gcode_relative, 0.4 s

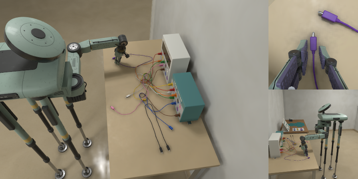R 519 475 24, -18 15 -97, 65 76 0, 23. Base. Camera 474 -804 1175, 9 63 -77, 99 -14 0

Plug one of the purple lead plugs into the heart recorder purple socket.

G91 G1 X-0.2 Y-0.1 Z-1.9 A0.4 B0.0 C-0.1 S0.0
